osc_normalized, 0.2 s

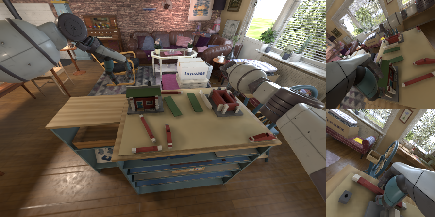R 910 -645 890, 0 0 -100, -7 -100 0, 26, tips 21 34 153, 30 81 155, 6 81 154. L 760 149 1139, 0 0 -100, -50 87 0, 31, tips 21 -32 153, 30 -83 155, 6 -83 155. Base. Head -6 42. Camera 213 -9 1416, 74 -8 -67, -11 -99 0

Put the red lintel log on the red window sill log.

[-0.001, 0.000, -0.009, 0.000, 0.000, 0.000, 0.56, 0.000, 0.000, 0.000, 0.000, 0.000, 0.000, 0.000, 0.000, 0.000, 0.000, 0.000, 0.000, 0.000, 0.000, 0.000, 0.48, 0.000, 0.000, 0.000, 0.000, 0.000, 0.000, 0.000, 0.000, 0.000, 0.000, 0.000, 0.000, 0.000, 0.000]
